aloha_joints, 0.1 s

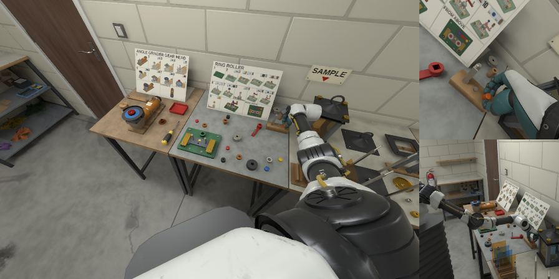R joints 28 46 45 39 -46 0, 459 -683 52, 0 0 -100, 86 -50 0, 15, tips 15 32 124, 24 62 125, 6 62 125, -10 40 66, -21 39 60. Torso joints 456. Base. Head -22 52. Camera 61 -35 701, 57 -23 -79, -38 -93 0
[0.480, 0.794, 0.788, 0.689, -0.808, -0.006, 0.15, 0.015, 0.032, 0.124, 0.024, 0.062, 0.125, 0.006, 0.062, 0.125, -0.010, 0.040, 0.066, -0.021, 0.039, 0.060, 0.456, 0.000, 0.000, 0.000, -0.385, 0.908]

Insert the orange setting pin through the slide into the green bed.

[0.480, 0.794, 0.789, 0.688, -0.808, -0.005, 0.08, 0.015, 0.035, 0.124, 0.024, 0.058, 0.125, 0.006, 0.058, 0.125, -0.010, 0.040, 0.066, -0.021, 0.039, 0.060, 0.456, 0.000, 0.000, 0.000, -0.385, 0.908]
